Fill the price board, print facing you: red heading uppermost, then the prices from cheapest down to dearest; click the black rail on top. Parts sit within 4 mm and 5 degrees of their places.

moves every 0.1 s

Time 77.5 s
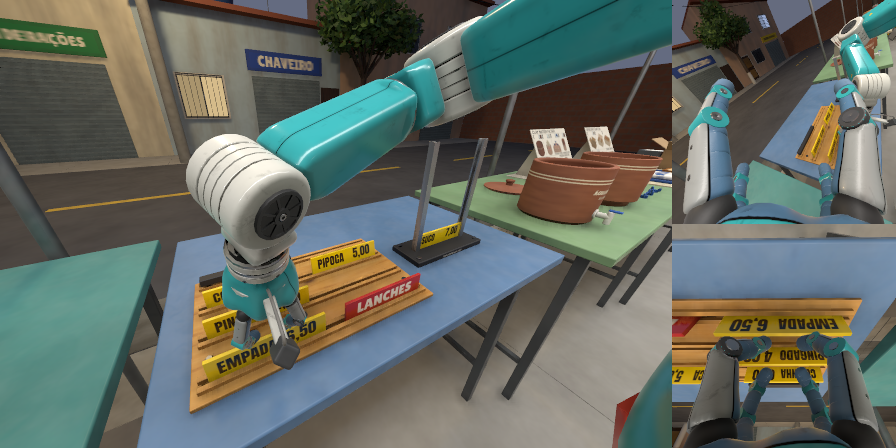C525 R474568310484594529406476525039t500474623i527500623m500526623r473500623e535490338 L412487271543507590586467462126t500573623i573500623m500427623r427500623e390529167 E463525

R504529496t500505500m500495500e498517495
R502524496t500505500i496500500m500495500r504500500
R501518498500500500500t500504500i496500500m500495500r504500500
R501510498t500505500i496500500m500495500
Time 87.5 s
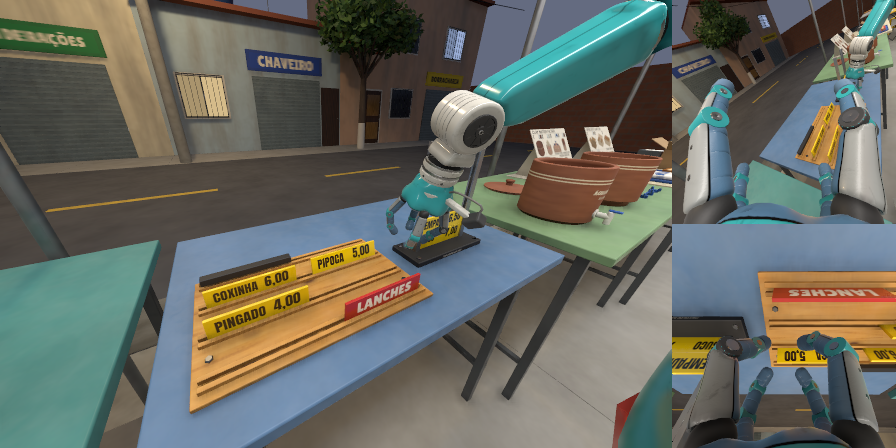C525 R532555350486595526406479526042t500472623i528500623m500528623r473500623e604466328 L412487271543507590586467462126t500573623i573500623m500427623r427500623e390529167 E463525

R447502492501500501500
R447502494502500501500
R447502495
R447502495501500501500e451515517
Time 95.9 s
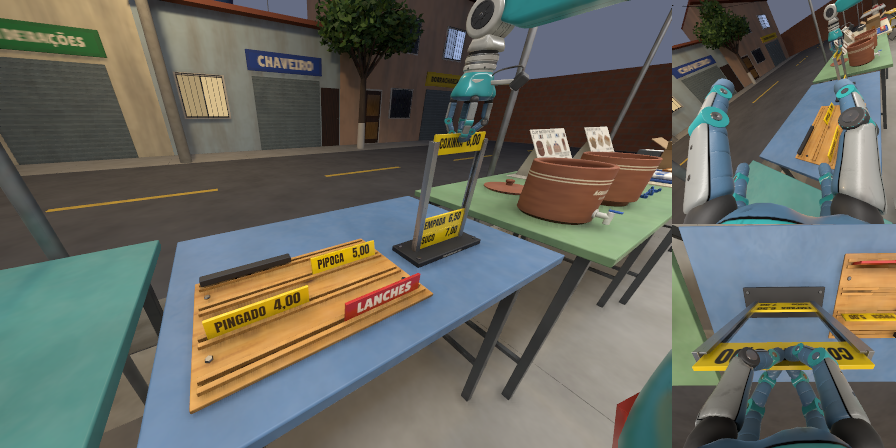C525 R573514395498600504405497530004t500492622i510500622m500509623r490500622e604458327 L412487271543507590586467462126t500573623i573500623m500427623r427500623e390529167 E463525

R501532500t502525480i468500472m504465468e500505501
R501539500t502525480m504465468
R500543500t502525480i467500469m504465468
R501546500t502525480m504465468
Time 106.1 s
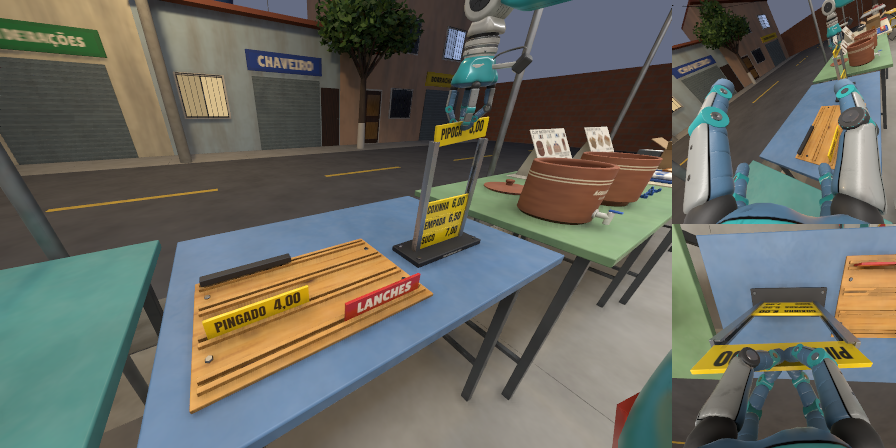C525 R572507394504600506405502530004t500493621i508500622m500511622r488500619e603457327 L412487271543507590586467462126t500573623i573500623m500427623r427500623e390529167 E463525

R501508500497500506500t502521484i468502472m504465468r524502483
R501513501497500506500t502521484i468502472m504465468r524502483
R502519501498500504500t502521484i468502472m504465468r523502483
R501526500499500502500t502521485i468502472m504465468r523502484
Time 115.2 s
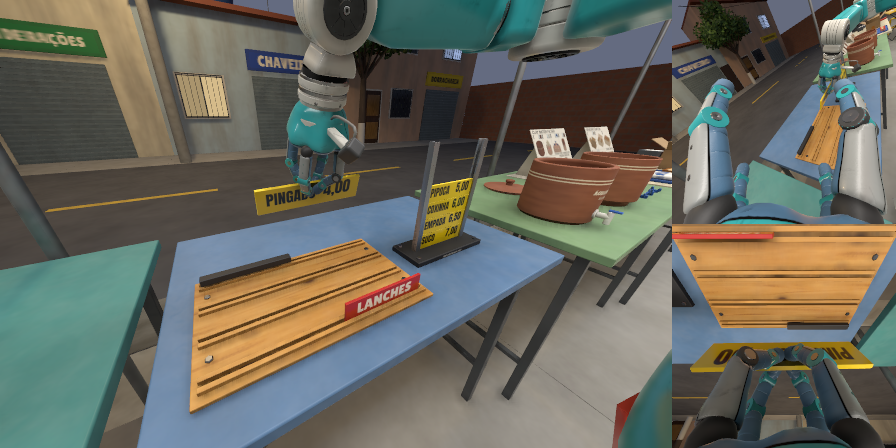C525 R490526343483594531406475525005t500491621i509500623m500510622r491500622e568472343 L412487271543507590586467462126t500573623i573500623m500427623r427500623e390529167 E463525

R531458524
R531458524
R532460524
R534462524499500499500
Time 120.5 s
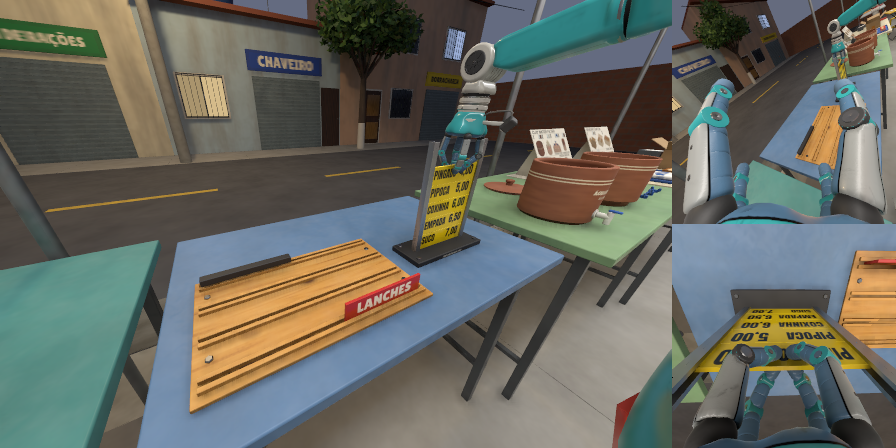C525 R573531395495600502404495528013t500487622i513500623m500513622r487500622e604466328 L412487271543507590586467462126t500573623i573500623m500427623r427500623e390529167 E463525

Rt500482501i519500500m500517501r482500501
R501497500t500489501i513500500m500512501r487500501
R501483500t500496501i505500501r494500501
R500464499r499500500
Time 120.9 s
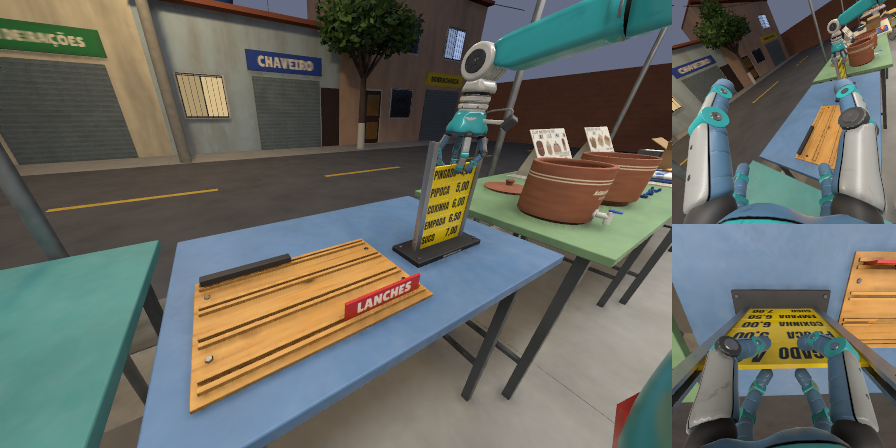C525 R574529395495600502404495528042t500472623i528500623m500527623r472500623e604466328 L412487271543507590586467462126t500573623i573500623m500427623r427500623e390529167 E463525

R500450498e499482498
R499445498
R489452492501500501500
R475463484503500502500
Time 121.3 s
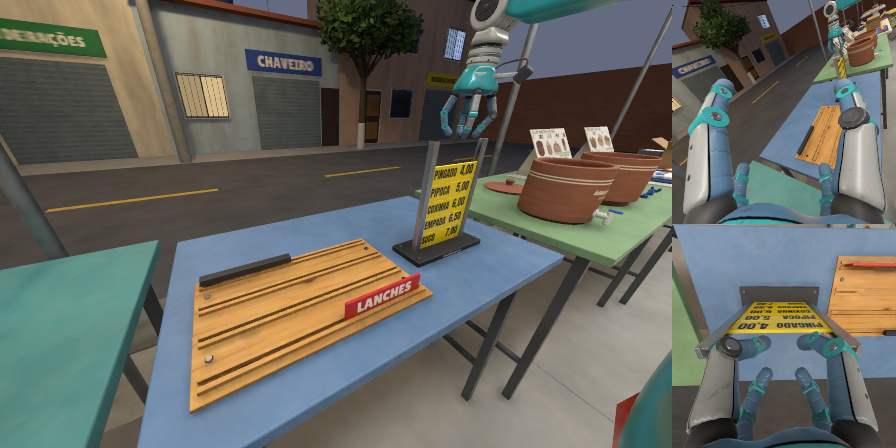C525 R571508394495600503404494528042t500472623i528500624m500528623r472500623e605459327 L412487271543507590586467462126t500573623i573500623m500427623r427500623e390529167 E463525

R463477476505500502500
R456490471507501502500
R453498470507501502500
R453500470507500503500
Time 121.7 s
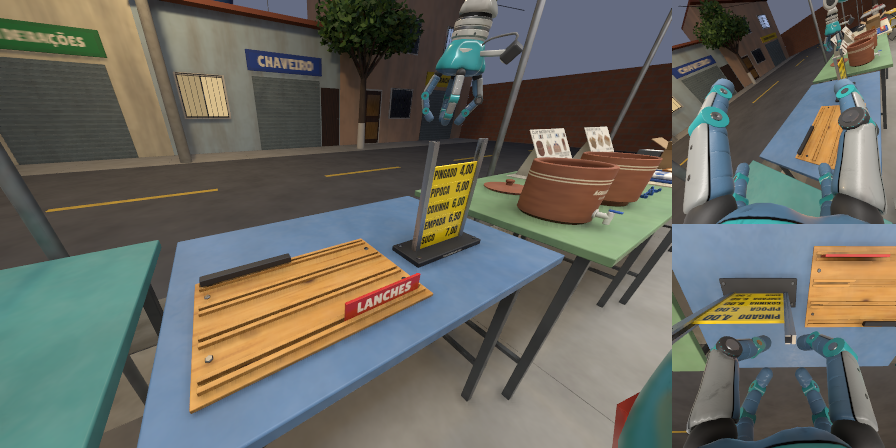C525 R554503383492599512405489528042t500472623i528500624m500528623r472500623e607456324 L412487271543507590586467462126t500573623i573500623m500427623r427500623e390529167 E463525

R455505469507500503500
R457511467507501503500
R463520466506501503500
R469529466504500502500
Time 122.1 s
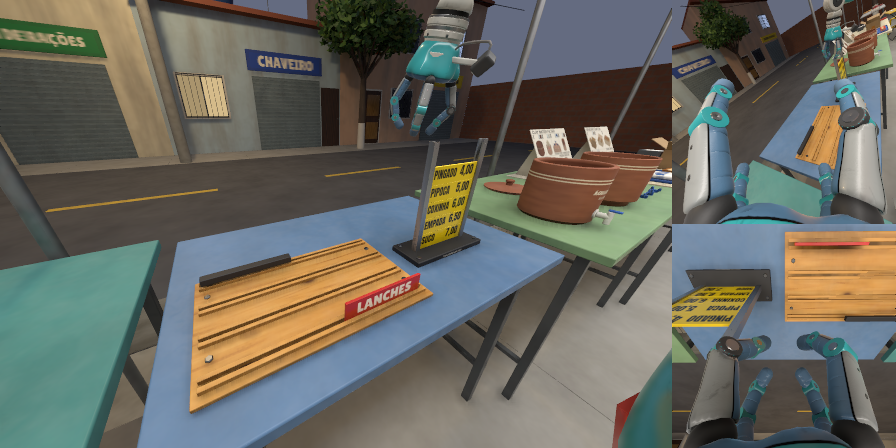C525 R535508370489597523405482527042t500472623i528500624m500528623r472500623e606457325 L412487271543507590586467462126t500573623i573500623m500427623r427500623e390529167 E463525

R478537467502500502500e495506505
R485542470
R490545471501500501500
R492547471
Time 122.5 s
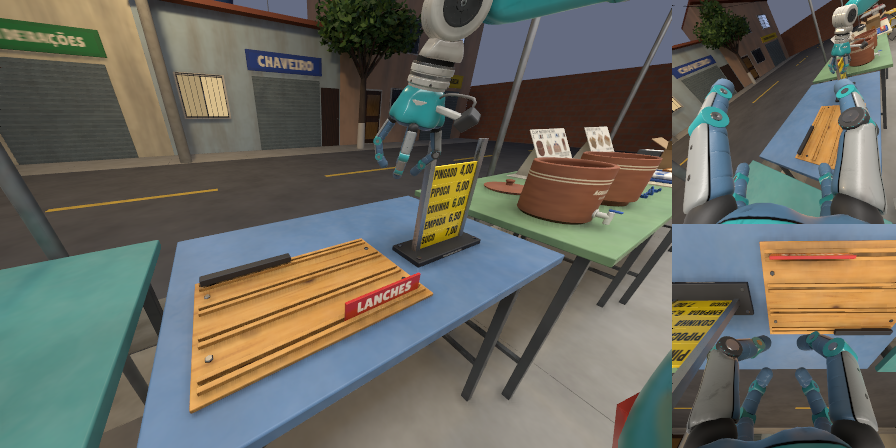C525 R528526356487596525406480527042t500472623i528500624m500528623r472500623e604461327 L412486271543507590586467462126t500573623i573500623m500427623r427500623e390529167 E463525

R492547472501500501500
R492547472501500501500
R492546472502500501500
R492546472
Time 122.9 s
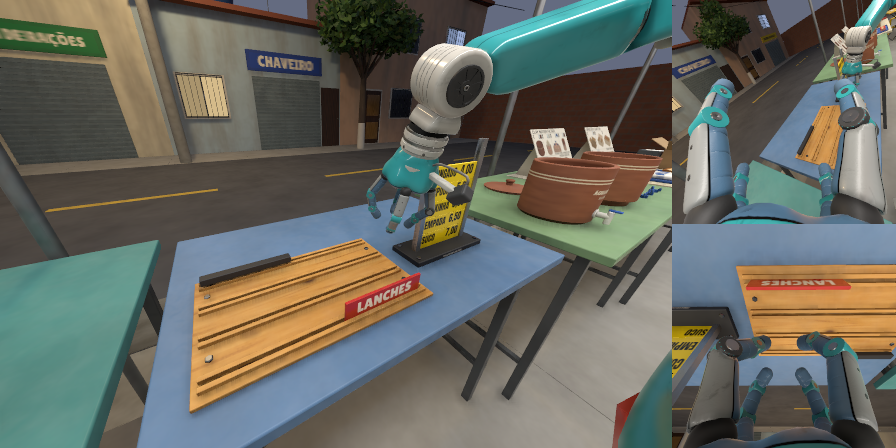C525 R524546344486595527406479526042t500472623i528500624m500528623r472500623e600471332 L412486271543507590586467462126t500573623i573500623m500427623r427500623e390529167 E463525

R493539476
R495529482501500500500
R498516490
R500505496
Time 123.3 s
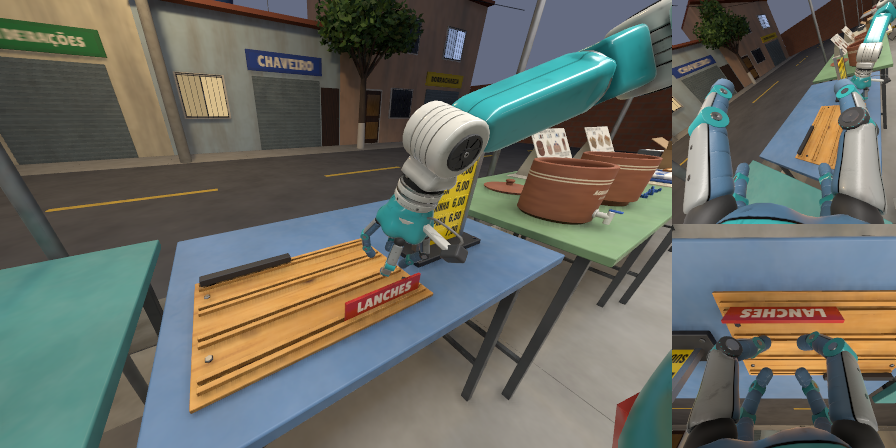C525 R522559336486595528406478526042t500472623i528500624m500528623r472500623e596482334 L412486271543507590586467462126t500573623i573500623m500427623r427500623e390529167 E463525

hold
hold
R502513498
R503527497t500504500i495500500m500496500r504500500
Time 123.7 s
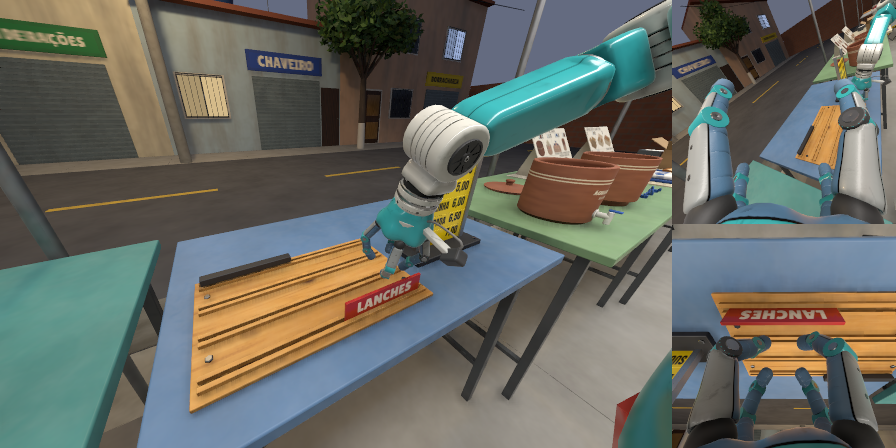C525 R522562336486595528406478526042t500472623i528500624m500528623r472500623e596484334 L412486271543507590586467462126t500573623i573500623m500427623r427500623e390529167 E463525

R504532497500499500500t500505500i494500500r505500500e498518499
R503529497t500505500i494500499m500496500e497514500
R502524497t500505500i494500499m500495500r505500500e496515499
R501519497t500505500i494500500r505500500
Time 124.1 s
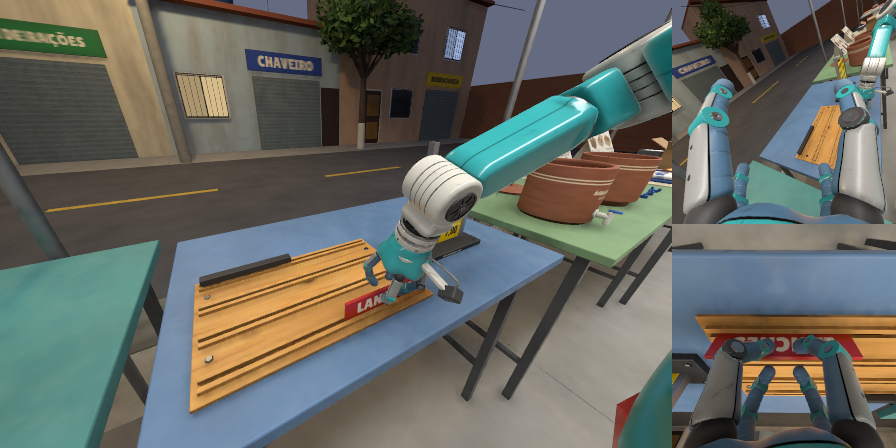C525 R523575335485595528406478525032t500478623i521500623m500523623r477500623e594491334 L412487271543507590586467462126t500573623i573500623m500427623r427500623e390529167 E463525

R501510499t500505500m500495500r505500500
Rt500505500i495500500m500495500r505500500
Rt500505500i494500500m500495500r505500500
Rt500505500i494500500m500495500r505500500
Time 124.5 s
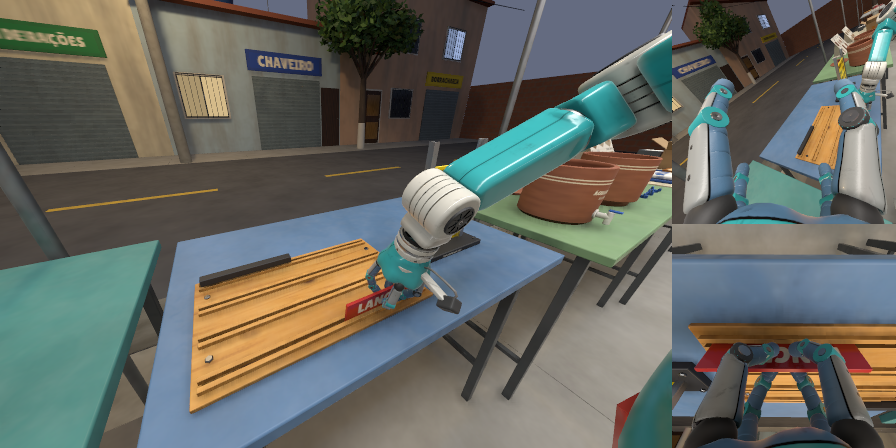C525 R523578334485595528406478525020t500485623i515500623m500518623r483500623e594493333 L412487271543507590586467462126t500573623i573500623m500427623r427500623e390529167 E463525

Rt500505500i494500500m500495500r505500500
Rt500505500i494500500m500495500r505500500
Rt500505500i494500500m500495500r506500500
Rt500501499i497500498m500498499r503500499
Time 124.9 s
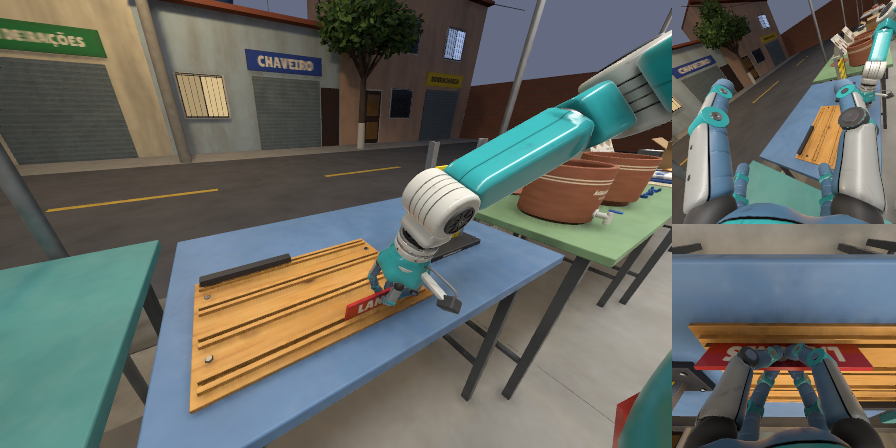C525 R523578334485595528406478525011t500490624i511500625m500514624r487500624e594493333 L412487271543507590586467462126t500573623i573500623m500427623r427500623e390529167 E463525

Rt500510493i483500489m500484490r517500490
Rt500520485i471500476m500471478r529500477
Rt500525481i465500468m500466471r535500469
Rt500523483m500467473r534500471
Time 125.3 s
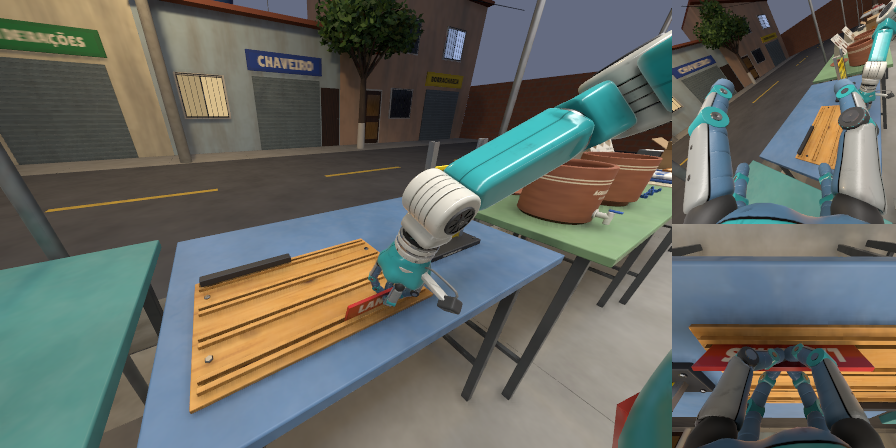C525 R523578334485595527406478525005t500492621i509500623m500511622r490500622e594493333 L412487271543507590586467462126t500573623i573500623m500427623r427500623e390529167 E463525

R500495501r533500472
R500480501
R500463500
R500452500
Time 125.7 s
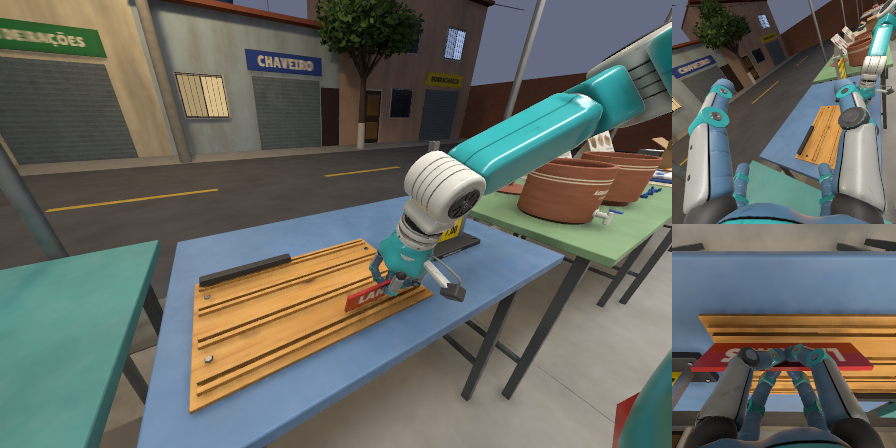C525 R523570334485595528406478525005t500492621i509500623m500511622r490500622e595488333 L412487271543507590586467462126t500573623i573500623m500427623r427500623e390529167 E463525

R500449502
R498447508
R495447514500500501500
R494447518
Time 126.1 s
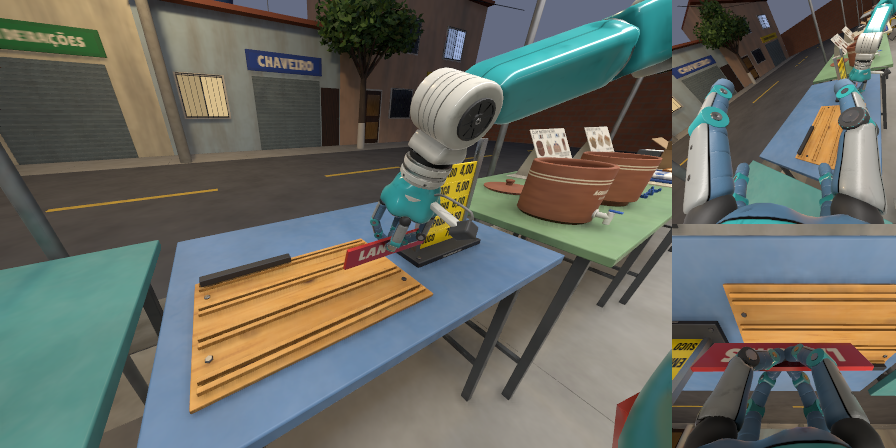C525 R522548338485595528406477525005t500492621i509500623m500511622r490500622e599474333 L412487271543507590586467462126t500573623i573500623m500427623r427500623e390529167 E463525

R494447520
R494447521501500500500e499474497
R493447521e500475497
R494447521
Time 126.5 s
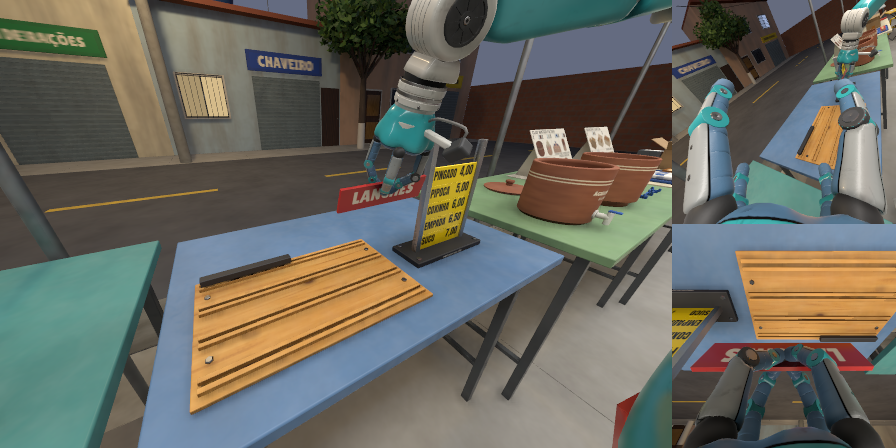C525 R519526347484595529406477525005t500492621i509500623m500511622r490500622e599463331 L412487271543507590586467462126t500573623i573500623m500427623r427500623e390529167 E463525

R496448522
R501450525501501501500i465500468m501468474
R509453528
R520459531499500499500
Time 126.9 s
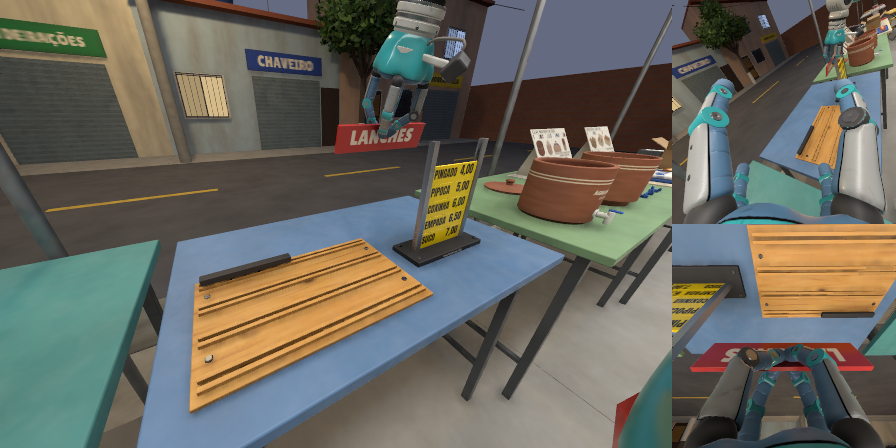C525 R520505358484594530406476526005t500492621i509500623m500511622r490500622e600457329 L412486271543507590586467462126t500573623i573500623m500427623r427500623e390529167 E463525

R529468533496500496500
R537480534495500495500
R542489532494500494500
R546496530494500494500
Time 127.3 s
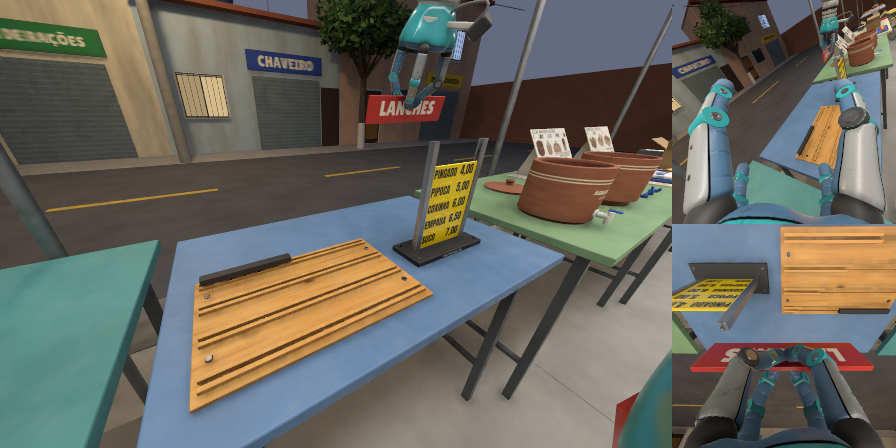C525 R535496372490597522405484527005t500492621i509500623m500511622r490500622e603454326 L412486271543507590586467462126t500573623i573500623m500427623r427500623e390529167 E463525

R548500529494500495500
R548502529495500495500
R548503528495500495500
R548503528495500495500e498499502
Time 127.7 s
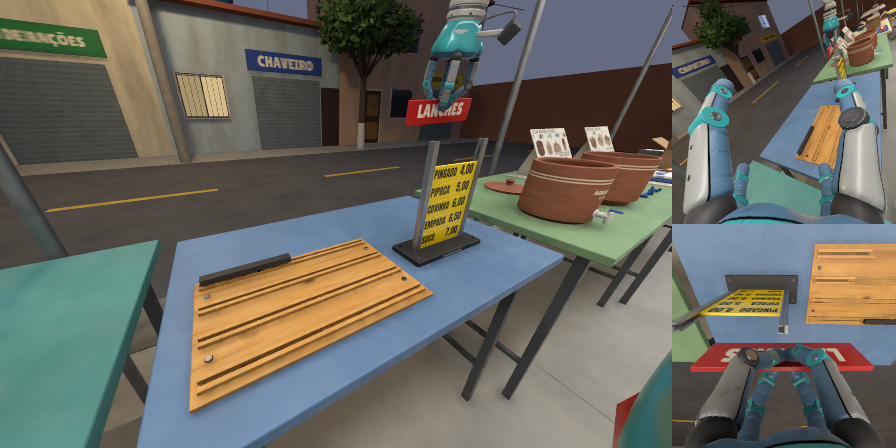C525 R555497385498599514404494528005t500492621i509500623m500511622r490500622e605455325 L412486271543507590586467462126t500573623i573500623m500427623r427500623e390529167 E463525

R546502527495500495500t500522484i465500467m501468474
R538501522496500495500
R528502516497500496500
R515500509
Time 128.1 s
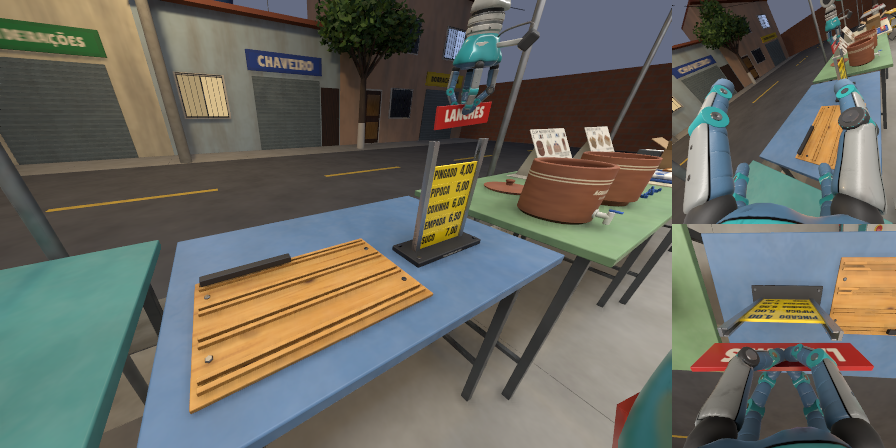C525 R572498394504600507404502528005t500492622i509500623m500511622r490500622e603456327 L412487271543507590586467462126t500573623i573500623m500427623r427500623e390529167 E463525

hold
R501498499500500500500
hold
hold
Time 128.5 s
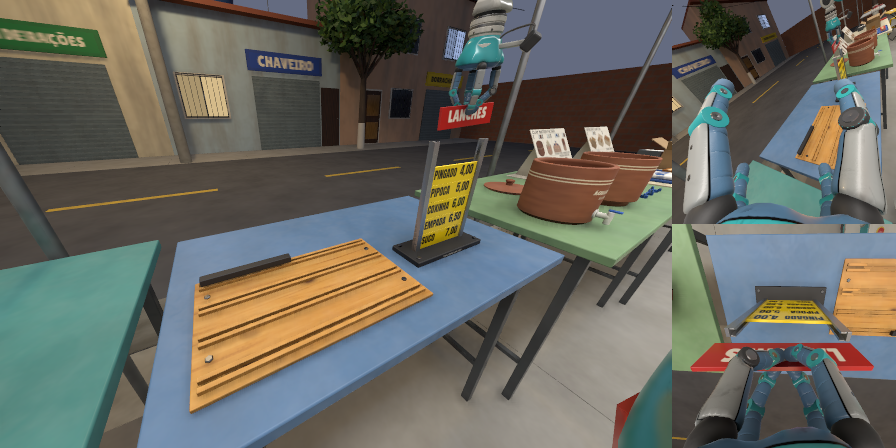C525 R573498395504600506404502528005t500492622i509500623m500511622r490500622e603456327 L412487271543507590586467462126t500573623i573500623m500427623r427500623e390529167 E463525

R499506499501500498500i465500466m501469474
R499513498502500497500m501469474
R500516499m501469474
R501514499m501469474
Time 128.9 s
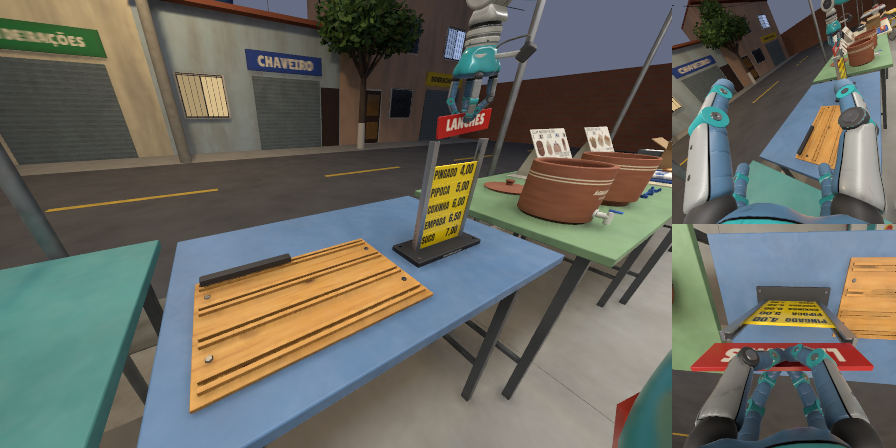C525 R573503395507599508404504528005t500492622i509500623m500511622r490500622e604457327 L412487271543507590586467462126t500573623i573500623m500427623r427500623e390529167 E463525

R499511498t501521484m501469474
R497509498499500502500m501469474
R499507499498500504500m501469474
R501507500497500506500m501469474
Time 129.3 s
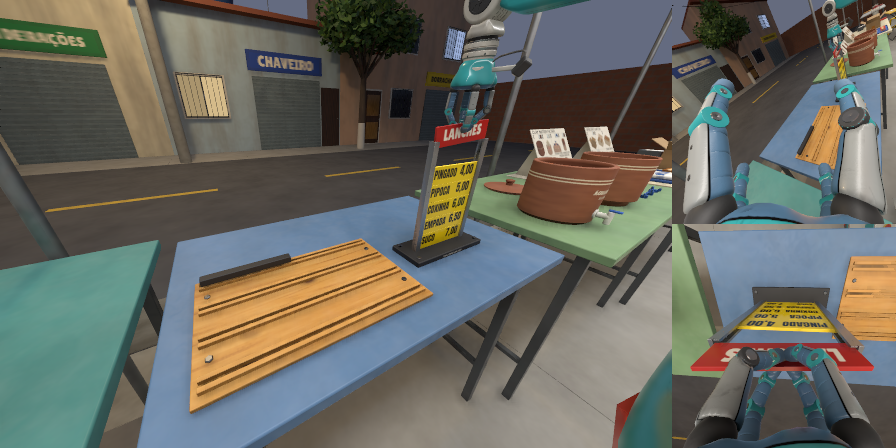C525 R573508395504600507404502528005t500492621i509500623m500511622r490500622e604458327 L412487271543507590586467462126t500573623i573500623m500427623r427500623e390529167 E463525

R502513501497500506500m502469474
R502519501498500505500m502469474
R502519500t501521484m502469474
R501516500t501521484m502469474
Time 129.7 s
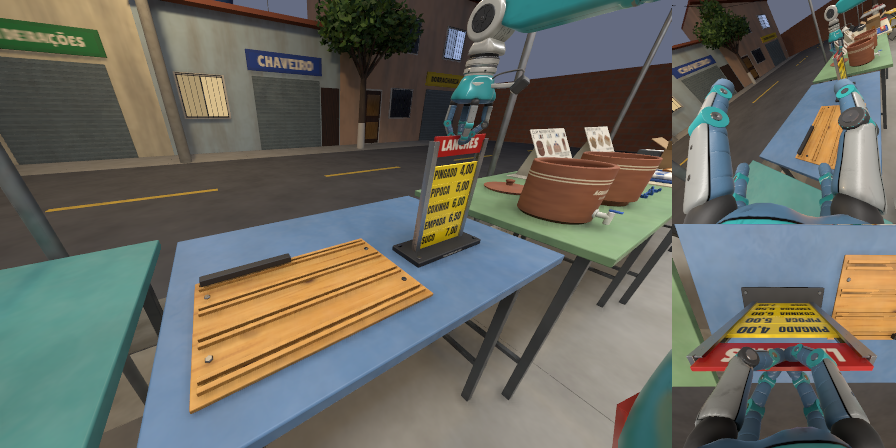C525 R573515395497600504404497528005t500492621i509500623m500511622r490500622e605461327 L412487271543507590586467462126t500573623i573500623m500427623r427500623e390529167 E463525

R501512499m502469474
R500508499t500517489i471500476m501475482r526500481
R501504499t500506497i489500494m501491495r510500495
R500501500t500499500i501500500m500501500r499500500
